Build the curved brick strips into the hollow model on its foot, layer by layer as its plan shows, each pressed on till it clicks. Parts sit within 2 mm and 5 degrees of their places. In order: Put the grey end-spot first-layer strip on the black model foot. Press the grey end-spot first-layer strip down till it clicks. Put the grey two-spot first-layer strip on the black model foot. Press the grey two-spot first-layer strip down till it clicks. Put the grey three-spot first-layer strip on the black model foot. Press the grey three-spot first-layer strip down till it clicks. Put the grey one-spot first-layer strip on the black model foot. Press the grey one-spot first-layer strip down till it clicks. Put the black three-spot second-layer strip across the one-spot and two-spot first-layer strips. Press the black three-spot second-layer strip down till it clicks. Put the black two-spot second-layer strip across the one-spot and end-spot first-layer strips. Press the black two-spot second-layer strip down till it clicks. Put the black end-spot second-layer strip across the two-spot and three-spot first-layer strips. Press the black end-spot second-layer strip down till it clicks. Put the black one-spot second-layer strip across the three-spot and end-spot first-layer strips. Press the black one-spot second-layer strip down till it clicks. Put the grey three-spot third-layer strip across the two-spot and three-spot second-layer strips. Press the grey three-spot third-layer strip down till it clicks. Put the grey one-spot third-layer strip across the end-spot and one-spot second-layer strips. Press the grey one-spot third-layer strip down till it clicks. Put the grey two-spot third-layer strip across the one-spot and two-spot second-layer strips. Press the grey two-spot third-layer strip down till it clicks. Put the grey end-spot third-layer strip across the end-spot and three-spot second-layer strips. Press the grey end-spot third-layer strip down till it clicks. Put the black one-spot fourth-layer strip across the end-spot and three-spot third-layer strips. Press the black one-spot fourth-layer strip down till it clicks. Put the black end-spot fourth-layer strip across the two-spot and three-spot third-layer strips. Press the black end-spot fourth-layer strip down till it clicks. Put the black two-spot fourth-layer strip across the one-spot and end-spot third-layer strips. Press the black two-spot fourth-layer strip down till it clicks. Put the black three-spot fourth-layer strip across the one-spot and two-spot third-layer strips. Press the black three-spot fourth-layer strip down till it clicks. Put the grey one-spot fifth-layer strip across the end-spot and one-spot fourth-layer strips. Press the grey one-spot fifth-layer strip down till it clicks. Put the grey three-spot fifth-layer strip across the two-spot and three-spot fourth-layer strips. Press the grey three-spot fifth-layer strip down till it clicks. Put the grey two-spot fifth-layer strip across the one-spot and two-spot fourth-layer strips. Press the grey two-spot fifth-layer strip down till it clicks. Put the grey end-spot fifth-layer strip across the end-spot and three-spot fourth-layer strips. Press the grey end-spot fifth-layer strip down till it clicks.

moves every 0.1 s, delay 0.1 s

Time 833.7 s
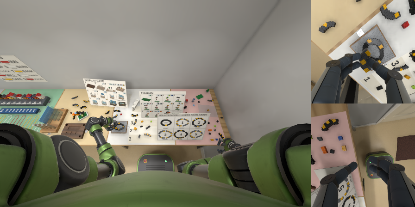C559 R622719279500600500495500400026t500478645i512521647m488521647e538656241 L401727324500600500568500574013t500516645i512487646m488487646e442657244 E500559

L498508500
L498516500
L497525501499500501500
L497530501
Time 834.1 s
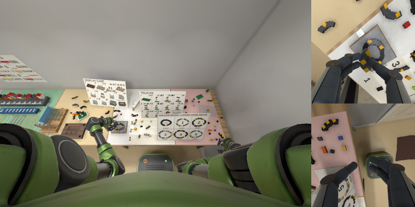C559 R623719279500600500495500400026t500478645i512521647m488521647e539656241 L401729324500600500568500574013t500516645i512487646m488487646e442657245 E500559

L497528500
L498522500499500501500
L498513500
hold
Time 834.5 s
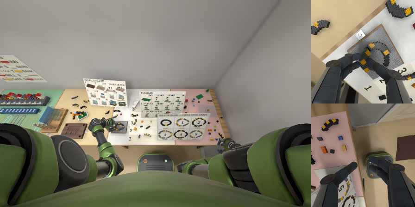C559 R622719279500600500495500400026t500478645i512521647m488521647e539656240 L400738324499600499568501574013t500516645i512487646m488487646e440657247 E500559

hold
hold
hold
L501501499
L501502499
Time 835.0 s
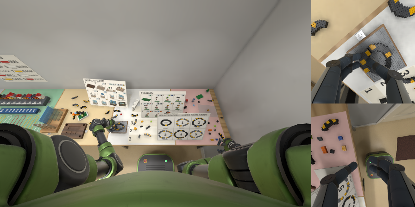C559 R622719279500600500495500400026t500478645i512521647m488521647e539656241 L400740325499600498568502574013t500516645i512487646m488487646e439657248 E500559

L501504500
L501505500
L501505500
L501504501
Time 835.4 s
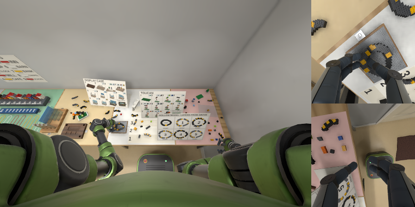C559 R622719279500600500495500400026t500478645i512521647m488521647e539656241 L400741325499600498568502574013t500516645i512487646m488487646e439657248 E500559

hold
L500502501
hold
L500502499
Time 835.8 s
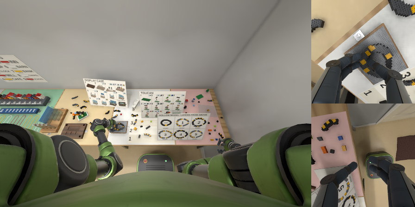C559 R622719279500600500495500400026t500478645i512521647m488521647e539656240 L400742325499600498568502574013t500516645i512487646m488487646e439657249 E500559

hold
hold
hold
Lm500502500
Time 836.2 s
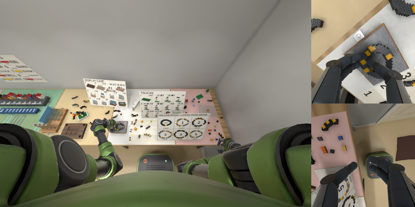C559 R622719279500600500495500400026t500478645i512521647m488521647e539656241 L400743325499600498568502574013t500516645i512487646m488486647e439657249 E500559

Lt500499500i500501500m500501500
Lt500501500i500499500m500499500
Lt500502500i500498500m500498500
Lt500504500i500496500m500497500
Lm500496500
Lt500502500i500496500
hold
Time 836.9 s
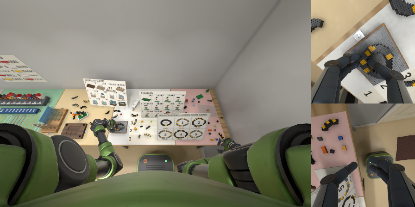C559 R622719279500600500495500400026t500478645i512521647m488521647e539656240 L400743325499600498568502574020t500520646i512483647m488483647e439657249 E500559

hold
L500497499m500499500
L500495499
L500492499
L501491500
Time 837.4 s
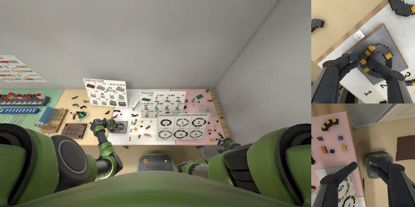C559 R622719279500600500495500400026t500478645i512521647m488521647e539656240 L400742325499600498568502574022t500520646i512481647m488481647e439657249 E500559

L502492501
L504494502
L504497502
hold
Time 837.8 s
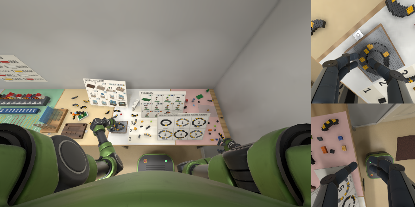C559 R622719279500600500495500400026t500478645i512521647m488521647e539656241 L401740326499600498568502574023t500520646i512481647m488481647e439657248 E500559

hold
hold
hold
L505499503
L509499507
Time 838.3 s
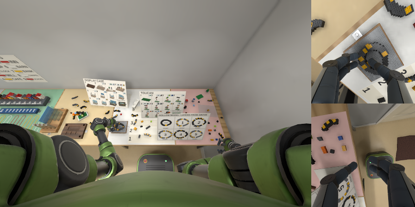C559 R622719279500600500495500400026t500478645i512521647m488521647e539656240 L402740326499600498568502574023t500520646i512481647m488481647e439657248 E500559

L511500509
L509501508
L506504504
L503506501
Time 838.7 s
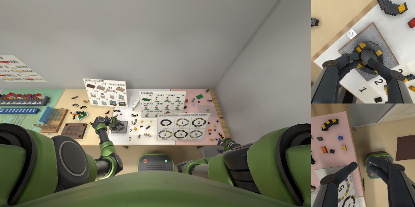C559 R622719279500600500495500400026t500478645i512521647m488521647e539656240 L405740329499600498568502574023t500520646i512481647m488481647e439657249 E500559

L501510499
L500512499
L500514499
L500516499m500499501
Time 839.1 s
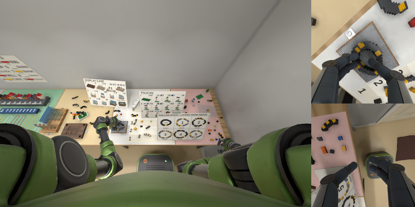C559 R622720280500600500495500400026t500478645i512521647m488521647e538656241 L405741330498600498567503574022t500520646i512481646m488481646e438657250 E500559

hold
Li500498502
L501508500i500498503m500498503
L501502500
L500498499i500497504m500497504
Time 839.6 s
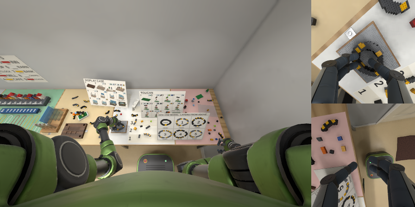C559 R622720280500600501495501400026t500478645i512521647m488521647e538656242 L404742330497600498567503574022t500520646i512482645m488482645e438657251 E500559

L498495497
L492495492
L487496488
L488497489i500500499m500501499
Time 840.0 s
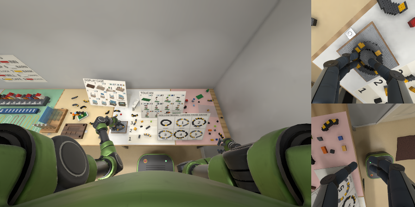C559 R622719279500600500495500400026t500478645i512521647m488521647e539656240 L405740328498600498568503574024t500520646i512479648m488479648e439657248 E500559

L493498492i500501498
Lm500501498
L500499499i500501499
hold
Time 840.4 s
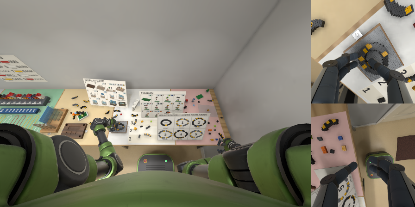C559 R622719279500600500495500400026t500478645i512521647m488521647e539656241 L402740326499600499568502574023t500520646i512480647m488480647e439657248 E500559

hold
L496491498500503500500
L490484495500508500500
L477480490500518500500
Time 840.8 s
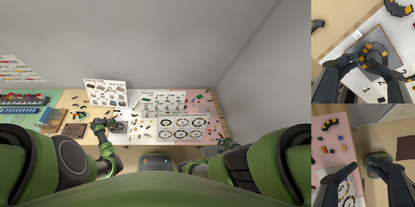C559 R622719279500600500495500400026t500478645i512521647m488521647e539656240 L401739326499600498568502573023t500520646i512480647m488481646e439657248 E500559

L465483485500528500500
L453489482500536500500
L446495479500540499500
L442499478500543499500
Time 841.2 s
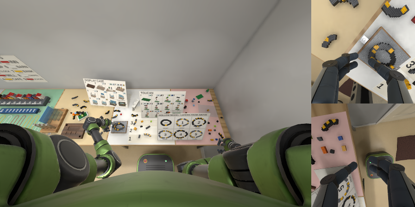C559 R622719279500600500495500400026t500478645i512521647m488521647e538656241 L392734322498600499585502553023t500520646i512480647m488480646e435656252 E500559

L442501478500543500500
L450506480499539500500
L460512483499534500500
L474516488499526500500
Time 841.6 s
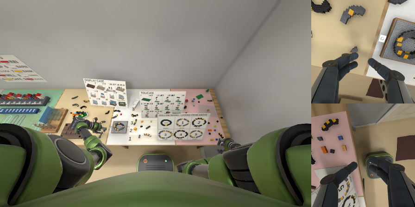C559 R623719279500600500495500400026t500478645i512521647m488521647e539656240 L374734316498600501600502509023t500520646i512480647m488480646e421653261 E500559

L485516492499519500500
L494511496499511500500
L498505498500506501500
L500501499500502501500
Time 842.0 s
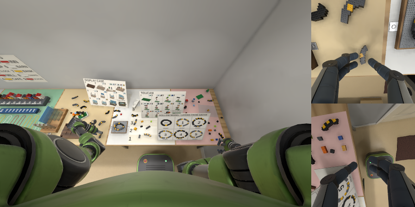C559 R623719279500600500495500400026t500478645i512521647m488521647e539656240 L367739313499600500599501484023t500520646i512480647m488480646e413649267 E500559

hold
hold
hold
L500507499500499500500
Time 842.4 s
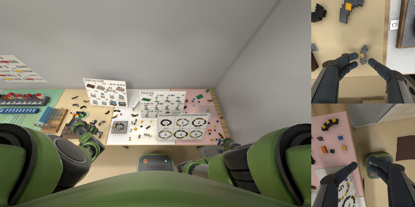C559 R623719279500600500495500400026t500478645i512521647m488521647e539656241 L366740313498600500598502482023t500520646i512480647m488480646e413649267 E500559

L499514499
L499519498500499500500
L500519498500499500500
L500516499
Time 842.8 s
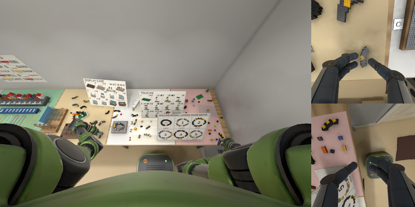C559 R623719279500600500495500400026t500478645i512521647m488521647e539656240 L366744313498600500598502483023t500520646i512480647m488480646e411648268 E500559

L501512499
L501507499
hold
hold
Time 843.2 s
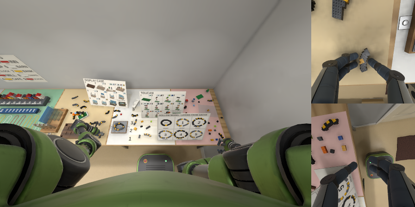C559 R623719279500600500495500400026t500478645i512521647m488521647e539656240 L366748313498600500599502483023t500520646i512480647m488480646e408647270 E500559

hold
Lt500496500i500504500m500504500
L500500499t500495500i500505500
Li500505500m500504500
Lt500495500i500505500m500504500
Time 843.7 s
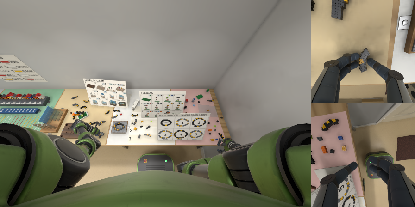C559 R622719279500600500495500400026t500478645i512521647m488521647e539656241 L366748313498600500599502483017t500517646i512484647m488483646e408646271 E500559

Lt500495500i500505500m500504500
Lt500495500i500505500m500504500
Lt500500499i500500499m500505500
Lt500496498i500503498m500502499
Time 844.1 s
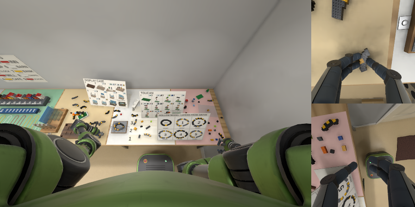C559 R622719279500600500495500400026t500478645i512521647m488521647e539656241 L366748313498600500599502483012t500515646i512487647m488486647e407646271 E500559

L500501499t500494498i500504498m500502499
L500502499t500494498
L500504499
hold
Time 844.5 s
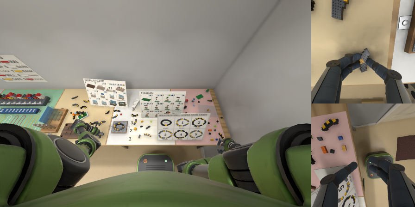C559 R622719279500600500495500400026t500478645i512521647m488521647e539656240 L366748313498600500599502483011t500515645i512487647m488487647e407646271 E500559

L500504499
hold
hold
L500493499502500503500
L501481500504501505500
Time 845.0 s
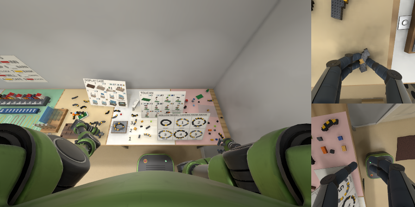C559 R622720279500600500495500400026t500478645i512521647m488521647e538656241 L366748313498600500599502483011t500515645i512487647m488486647e407646271 E500559

L506467502506508508500
L514459504507517509500t500496499m500503499
L526463508507528511500
L535472512506536511500
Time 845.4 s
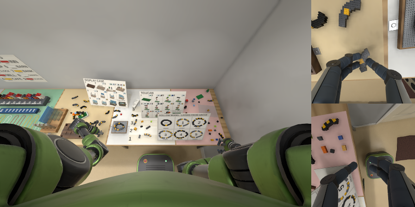C559 R623719279500600500495500400026t500478645i512521647m488521647e539656240 L368739314491599507596511473011t500515645i512487647m488486647e418652264 E500559

L541483517504542510500
L544492520502545509500
L545497521499546507500
L545499521497546506500
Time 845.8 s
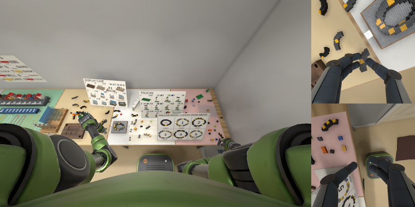C559 R622719279500600500495500400026t500478645i512521647m488521647e538656241 L381733320485597518572523434011t500515645i512487647m488486647e430655258 E500559

L545499521496546505500
L545499520496546504500
L546500520495546503500
L545500521493546502500
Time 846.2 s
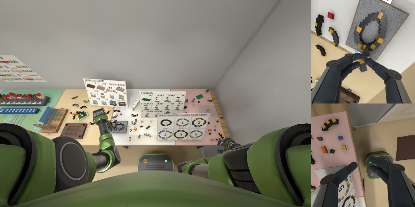C559 R622719279500600500495500400026t500478645i512521647m488521647e539656240 L396733327489597520527522406011t500515645i512487647m488486647e435656257 E500559

L544502521490545501500
L541504521488544500500
L535509518488539498500
L528512514489533498500
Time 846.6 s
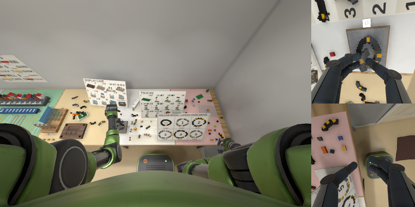C559 R622719279500600500495500400026t500478645i512521647m488521647e539656240 L410734334497599512477511403011t500515645i512487647m488486647e437655262 E500559

L518514508492525498500m500504498
L510513504494518498500
L504509501497511499500
L501505500
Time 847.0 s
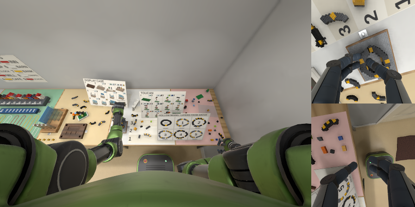C559 R622719279500600500495500400026t500478645i512521647m488521647e538656240 L416739336501600503451503413011t500515645i512487647m488487646e438653269 E500559

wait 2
L500499499500500500500
hold
L500500499
L500502500500499500500
L500504500
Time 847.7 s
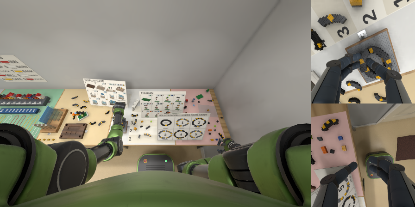C559 R622719279500600500495500400026t500478645i512521647m488521647e538656240 L416740337501600502448502415011t500515645i512487647m488487646e438653271 E500559

L500505499
L499505498500499500500
L499504498
L499503498
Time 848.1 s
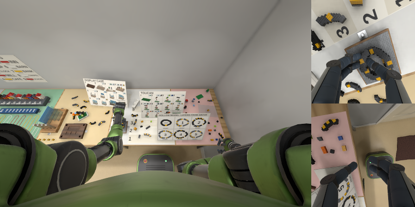C559 R622719279500600500495500400026t500478645i512521647m488521647e539656240 L417741337501600502449502414011t500515645i512487647m488487646e438653272 E500559

L499503498
L499502498
L499502499
L500501499
